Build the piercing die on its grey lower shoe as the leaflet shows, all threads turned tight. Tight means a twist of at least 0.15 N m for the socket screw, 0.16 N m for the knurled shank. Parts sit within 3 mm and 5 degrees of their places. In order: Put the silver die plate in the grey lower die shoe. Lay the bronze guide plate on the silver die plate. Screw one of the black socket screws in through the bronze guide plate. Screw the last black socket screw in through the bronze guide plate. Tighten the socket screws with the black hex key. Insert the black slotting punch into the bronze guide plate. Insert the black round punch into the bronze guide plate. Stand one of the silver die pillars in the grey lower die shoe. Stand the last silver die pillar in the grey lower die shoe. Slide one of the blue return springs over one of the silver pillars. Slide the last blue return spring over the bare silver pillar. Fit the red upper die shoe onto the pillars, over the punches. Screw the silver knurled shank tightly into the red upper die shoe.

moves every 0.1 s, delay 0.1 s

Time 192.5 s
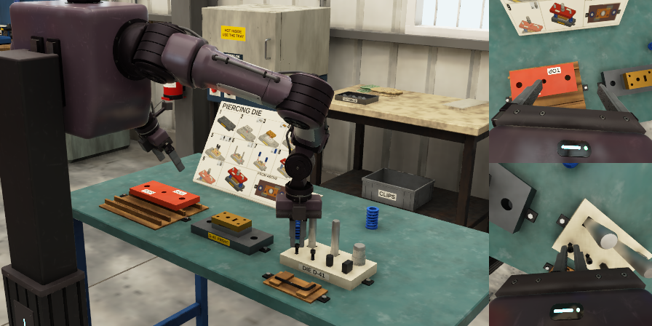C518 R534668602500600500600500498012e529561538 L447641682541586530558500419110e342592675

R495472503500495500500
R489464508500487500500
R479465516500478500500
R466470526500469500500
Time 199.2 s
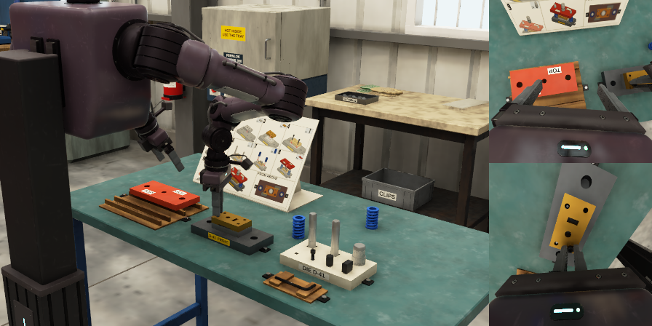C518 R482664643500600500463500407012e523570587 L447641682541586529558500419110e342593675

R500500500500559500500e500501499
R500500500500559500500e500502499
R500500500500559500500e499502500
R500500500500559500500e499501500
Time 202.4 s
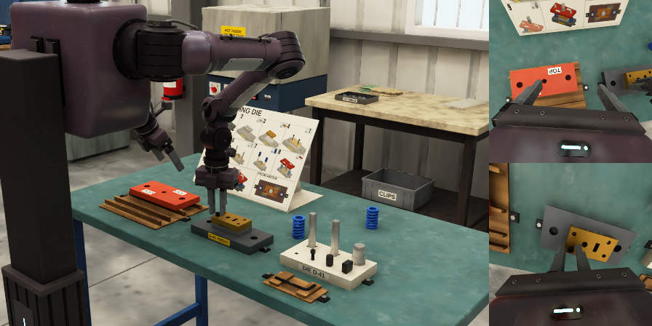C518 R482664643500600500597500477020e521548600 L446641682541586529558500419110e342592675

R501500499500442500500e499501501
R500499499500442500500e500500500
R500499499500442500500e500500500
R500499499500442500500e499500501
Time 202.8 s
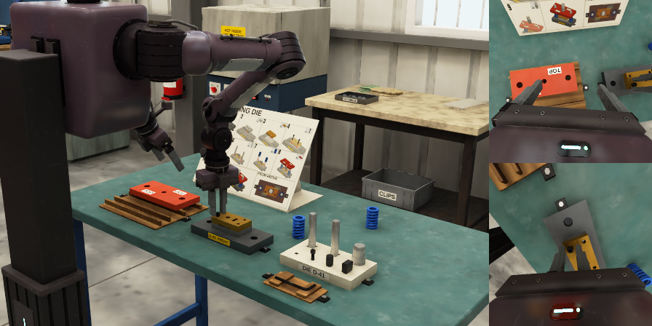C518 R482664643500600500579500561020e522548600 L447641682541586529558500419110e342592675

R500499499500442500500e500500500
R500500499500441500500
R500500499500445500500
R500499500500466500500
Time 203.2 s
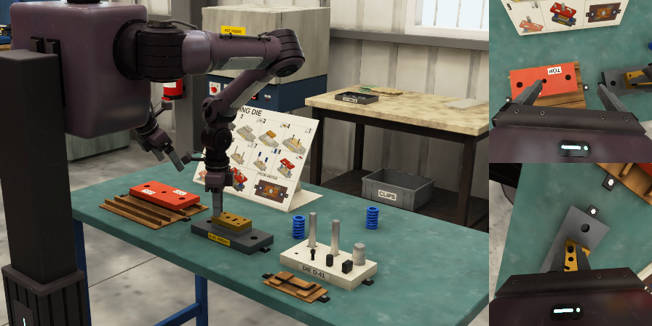C518 R483664643501600500504500600020e521547601 L447641682541586529558500419110e342593675

hold
hold
hold
hold
hold
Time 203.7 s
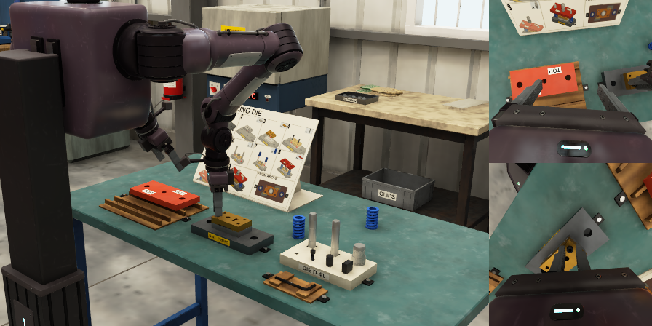C518 R483664643500600500484500599020e520544602 L447641682541586529558500419110e342593675

R500500498
hold
hold
hold
R500499498500500500480
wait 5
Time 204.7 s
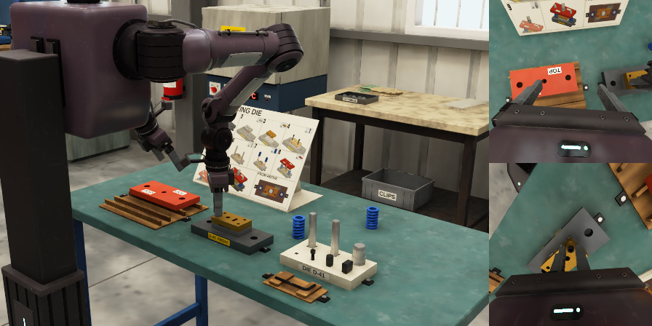C518 R483664643500600500484500599012e520544602 L447641682541586529558500419110e342593675

hold
hold
R500500499500513500500
R500500499500536500500
R500500499500553500500
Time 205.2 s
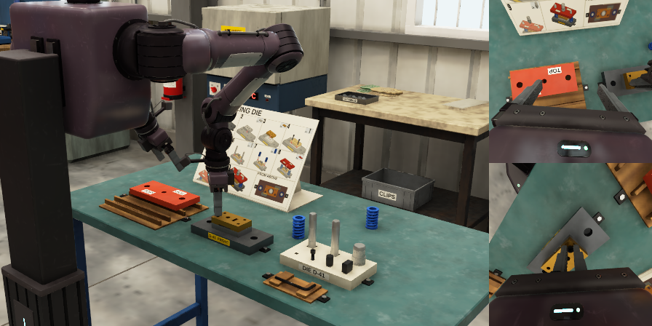C518 R483664643501600500500500600011e521547601 L447641682541586529558500419110e342593675

R500500499501558500500
R500500499501558500500
R500500499500558500500
R500500499500558500500
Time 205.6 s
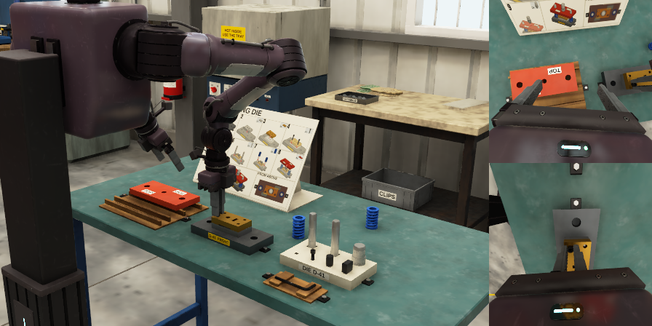C518 R483664643500600500569500573011e523553597 L447641682541586529558500419110e342593675

R500500499500558500500
R500500499500558500500
R500500499500559500500
R500500499500558499500
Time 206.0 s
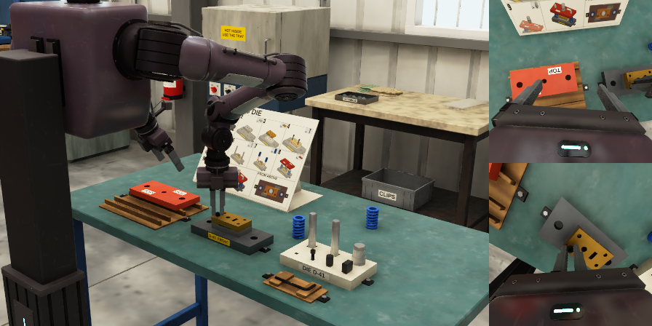C518 R482664643500600499600500493011e524560592 L447641682541586529558500419110e342593675

R499500498500558499500
R499500499500558500500e498512494
R499500499500558500500
R499500499500558500500
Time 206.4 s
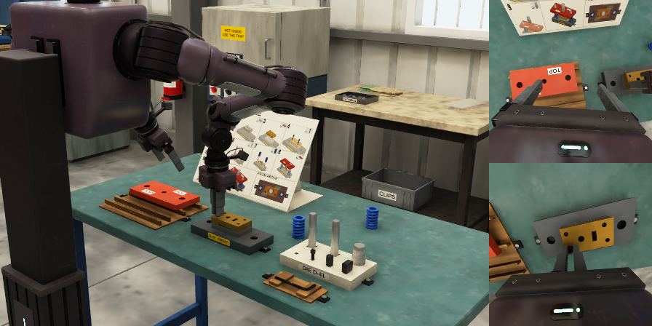C518 R482664643500600499557500418010e523567588 L447641682541586529558500419110e342592675

R499500499500558500500e499508496
R499500499500558500500e500502500
R499500499500558500500
R499500499500558500500e499501500
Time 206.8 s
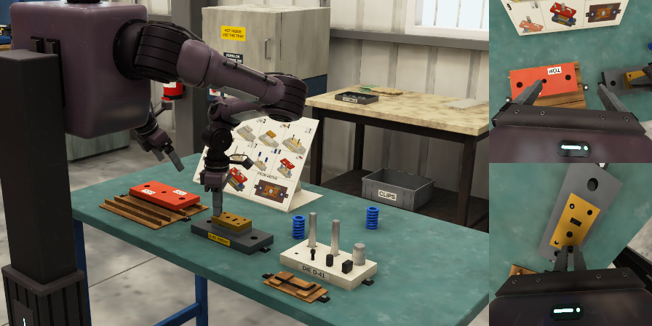C518 R482664643500600500472500404010e523570586 L447641682541586529558500419110e342593675

R500500499500558500500e500499501
R500500499500559500500e500498502
R500500499500559500500
R500500499500558500500e500499501
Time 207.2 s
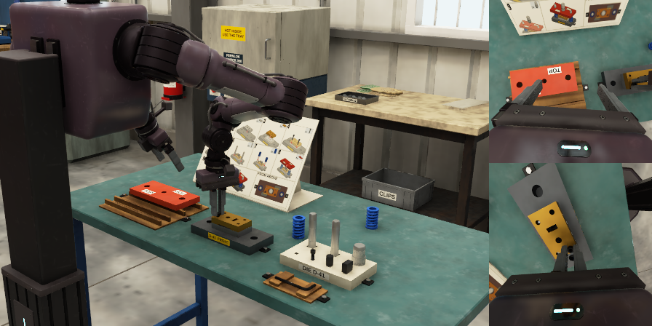C518 R482664643500600500408500461010e523571586 L447641682541586529558500419110e342593675

R500500499500558500500
R500500499500545500500
R500500499500522500500
hold
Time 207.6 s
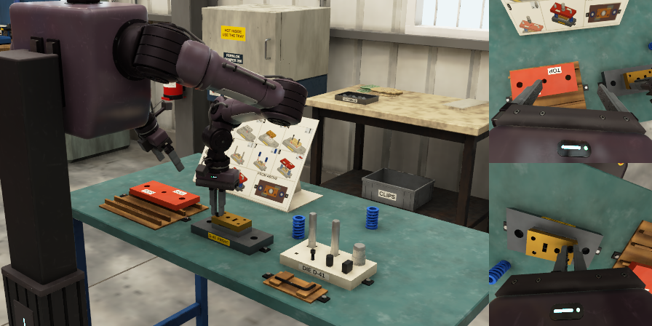C518 R482664643500600500408500539010e522573585 L447641682541586529558500419110e342593675

hold
R500500499500500500510
R500500499500500500509
hold
hold
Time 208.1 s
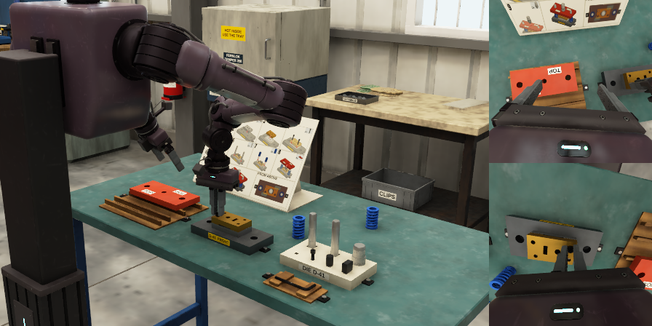C518 R482664643500600500410500544011e522573585 L447641682541586529558500419110e342593675

hold
hold
R499499499500496500500
R499499499500475500500e502491505
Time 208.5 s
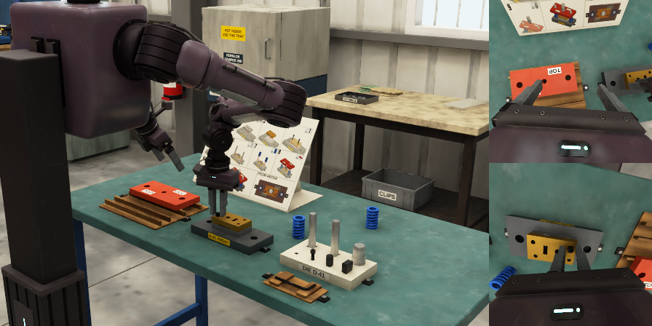C518 R483664643500600500409500542019e522573585 L447641682541586529558500419110e342593675

R500499499501453500500
R500499500501444500500
R499500499500442500500
R499499499500442500500e501485511
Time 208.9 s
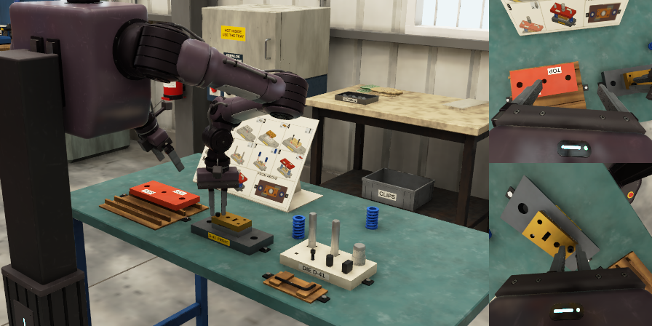C518 R482664643500600500403500476019e523569587 L447641682541586529558500419110e342592675

R500499499500442500500
R500499498500442500500
R499499498500442500500e500485509
R499499499501441500500
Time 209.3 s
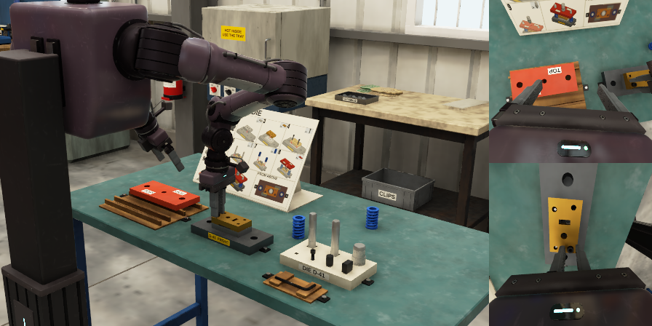C518 R482664643500600499457499410019e524563591 L447641682541586529558500419110e342593675

R500500499500441500500
R500500498500442500500e498484511
R500499499500442500500
R500499499500442500500
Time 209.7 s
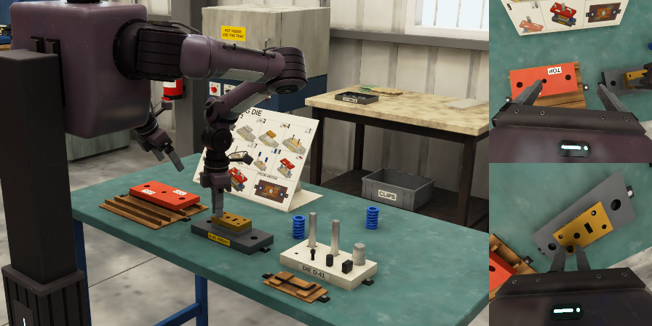C518 R482664643500600499553499415019e523554596 L447641682541586529558500419110e342592675

R500499499500442500500e496483511
R500499498500442501500
R500499499500442501500e498491505
R500500499501442500500e500500500
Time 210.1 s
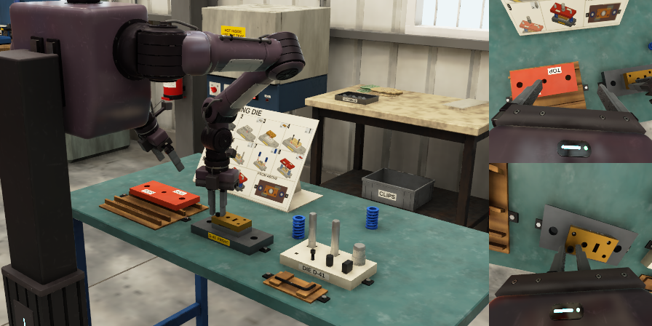C518 R482664643500600499597500477019e521549600 L447641682541586529558500419110e342593675

R500500499501442500500e501503498
R501499498500442500500e500499500
R501499499500442500500e500499500
R499499499500442500500e500501500
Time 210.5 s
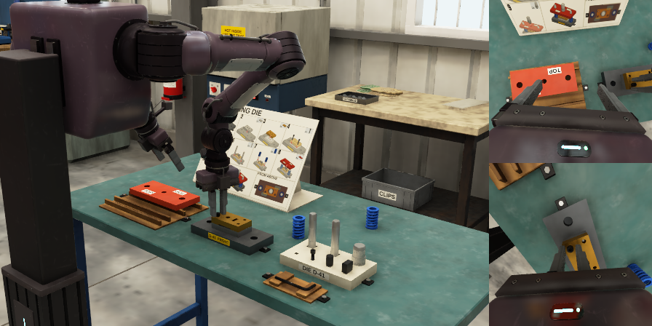C518 R483664642500600500579500561019e522548600 L447640682541586529558500419110e342593675

R500500499500442500500e500501500
R500500499500442500500e500500500
R500499499500446500500
R500499499500466500500
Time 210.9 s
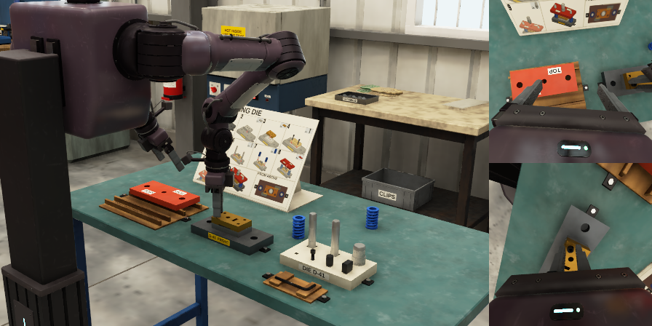C518 R483664643500600500504500600019e522548600 L447640682541586529558500419110e342593675

R500499499500488500500
hold
hold
R500500499500500500480
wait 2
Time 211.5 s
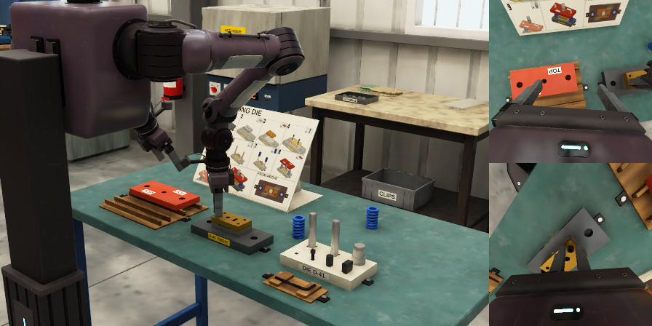C518 R483664643500600500484500599019e521546601 L447641682541586529558500419110e342592675

hold
R500500499500505500500
R499500499500525500500
R499500499500546500500
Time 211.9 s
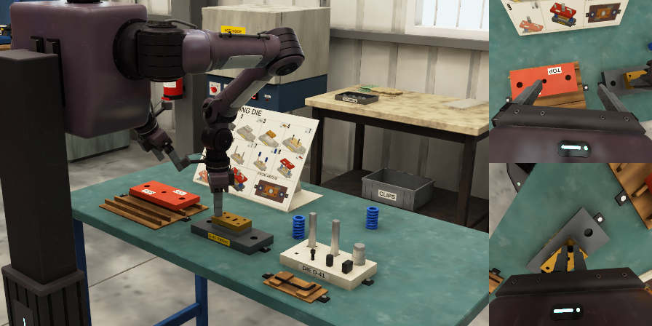C518 R483664643500600500487500599010e521546601 L447641682541586529558500419110e342592675

R499500499500556500500
R499500499501559500500
R499500499501559500500
R499500499500558500500
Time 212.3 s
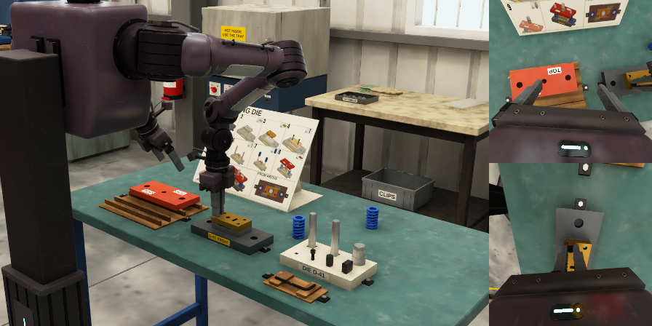C518 R483664643500600500560500580010e523554596 L447641682541586529558500419110e342592675

R500500499500558500500
R500500499500559500500
R500500499500559500500
R500500499500558500500
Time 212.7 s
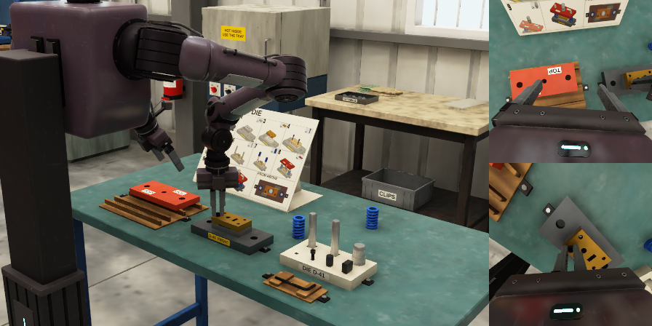C518 R482664642500600499600500504010e524561592 L447641682541586529558500419110e342592675

R500500499500558500500
R500500499500558500500
R500500499500558500500e498511495
R500500499500558500500
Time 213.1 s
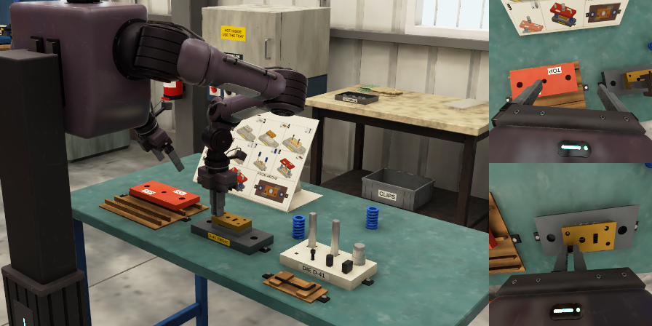C518 R482664643500600500566500425010e523568588 L447641682541586529558500419110e342592675

R500500499500558500500e497508498
R500500499500558500500e498503500
R500500499500558500500e499501501
R500500499499559500500e499500502
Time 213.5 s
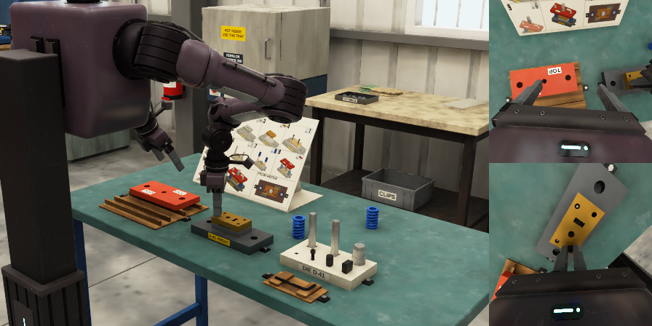C518 R482664643499600500483500401010e523571586 L447640682541586529558500419110e342592675

R500500499499558500500e499500502
R500500499500558500500e500500501
R500500499500558500500
R500500499500559500500e499502500
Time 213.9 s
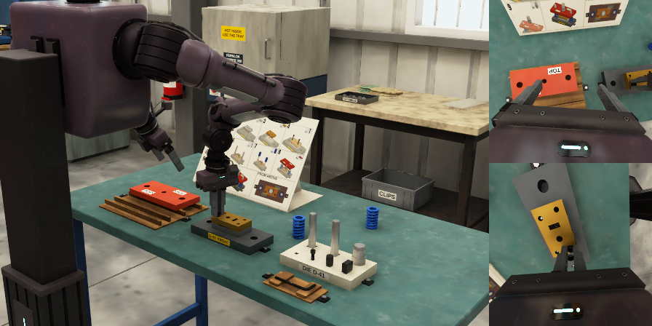C518 R482665643499600500413500451010e523571586 L446641682541586529558500419110e342593675

R500500498500558500500e499500501
R500500498500554500500e500497502
R500500498500534500500
R500500498500512500500
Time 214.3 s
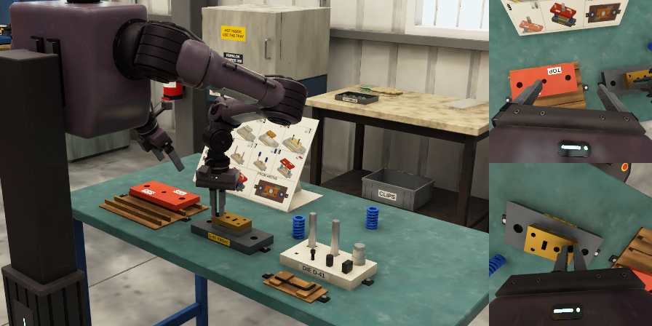C518 R483665643500600500406500534010e523571585 L447641682541586529558500419110e342592675

hold
hold
R500500499500500500510
R500500499500500500509
hold
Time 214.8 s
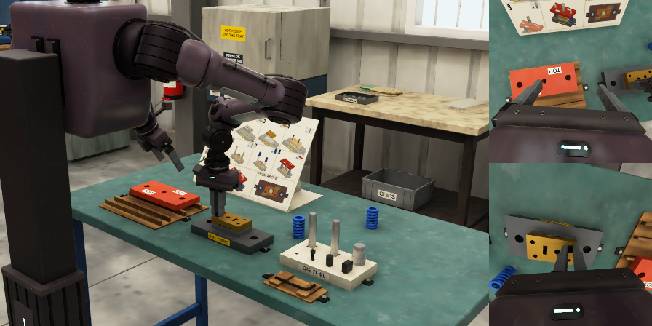C518 R483665643500600500410500544010e523571585 L447641682541586529558500419110e342592675

hold
hold
R499499499
R499499499500486500500
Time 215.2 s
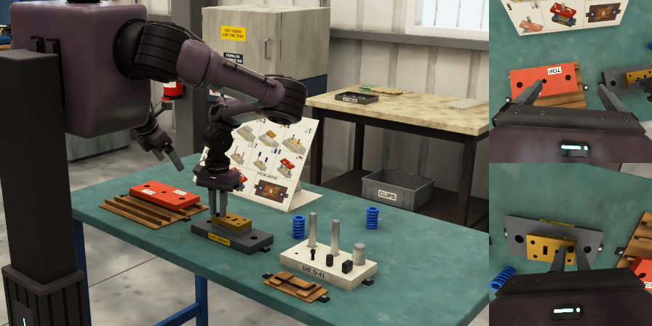C518 R483665643500600500410500544019e523572585 L447641682541586529558500419110e342592675

R499499499500463500500
R499499499500447500500e502487509
R499499499500442500500
R500499499500442500500e502485509
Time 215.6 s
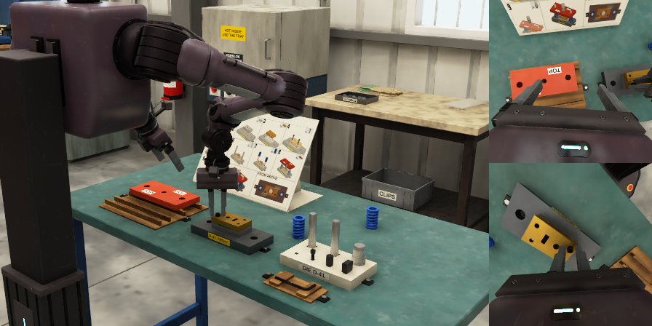C518 R482665643500600500401500486019e523569587 L447641682541586529558500419110e342592675

R500499499500442500500
R500499499500442500500
R499500498500442500500e500484510
R499500499501442500500
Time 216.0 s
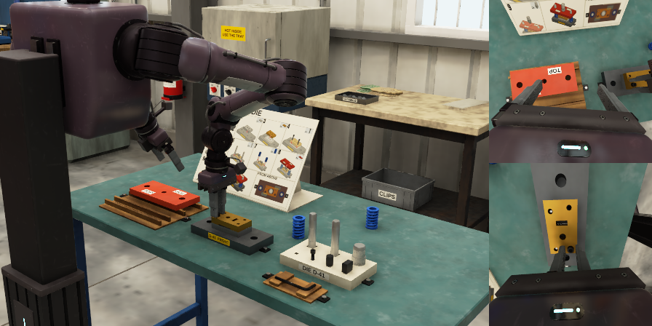C518 R482665643500600500458500409019e524560592 L447641682541586529558500419110e342593675

R500499499500442500500
R500499498500442500500e497482512
R500499499500442500500
R500499499500442500500
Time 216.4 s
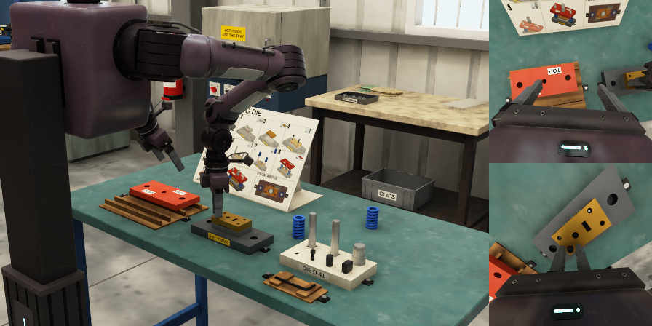C518 R482665643500600500543500410019e523553597 L447640682541586529558500419110e342593675

R500499498500442500500
R500499498500442501500e498491505
R500500499500442501500e499497502
R500500499500442500500e499498502
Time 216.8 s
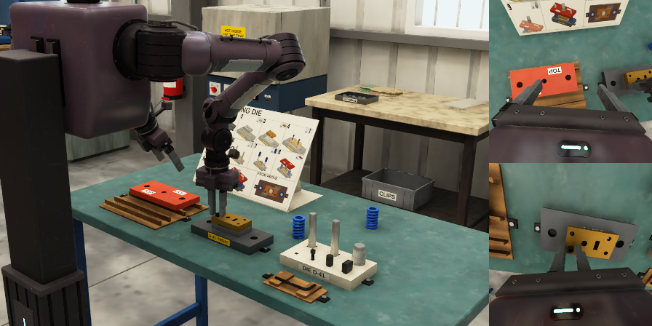C518 R482665642500600499594500466019e522549600 L446641682541586529558500419110e342593675

R500499499501442500500e500500500
R500499499500442500500e501503498
R500500499500442500500e499501501
R500500499500441500500e500501500
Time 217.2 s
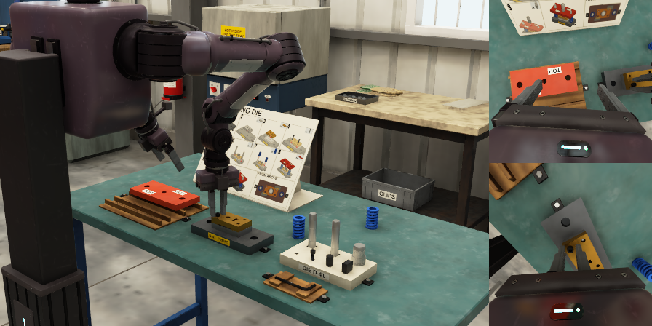C518 R483665643500600500586500551019e522549600 L447640682541586529558500419110e342593675

R500499499500441500500e501500499
R500499499500442500500e499497502
R500499499500442500500
R499500499500455500500
